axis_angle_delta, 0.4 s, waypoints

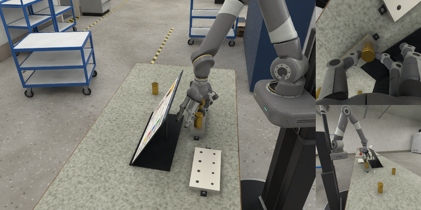R 423 -36 116, 0 0 -100, 85 52 0, 33, tips 0 -30 176, 30 95 176, 0 26 178, -30 99 175. Base. Camera 652 1032 854, -3 -84 -54, -100 5 -2

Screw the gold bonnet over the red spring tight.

position: 0.0 0.0 0.0; rotation: 0.01 -0.01 1.00 2.8; gripper: 3.8; thumb: 0.0 -0.4 0.0; index: 0.0 0.2 -0.1; middle: 0.0 0.4 0.0; ring: 0.0 0.1 0.0
base: 0.0 0.0 0.0
